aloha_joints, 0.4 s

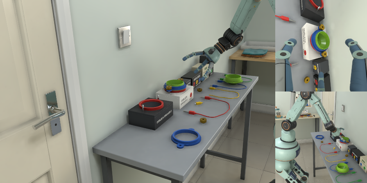R joints 13 20 119 82 49 -77, 497 64 172, 43 64 -63, 90 -21 39, 142, tips 0 -80 147, 69 40 147, -69 40 146. Torso joints 250. Base. Camera -485 1140 566, 77 -55 -33, -60 -80 -5
[0.235, 0.352, 2.069, 1.437, 0.855, -1.345, 1.00, 0.000, -0.080, 0.147, 0.069, 0.040, 0.147, -0.069, 0.040, 0.146, 0.250, 0.000, 0.000, 0.000]

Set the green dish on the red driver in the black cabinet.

[0.433, 0.412, 1.998, 1.374, 0.921, -1.335, 1.00, 0.000, -0.080, 0.147, 0.069, 0.040, 0.147, -0.069, 0.040, 0.146, 0.250, 0.000, 0.000, 0.000]
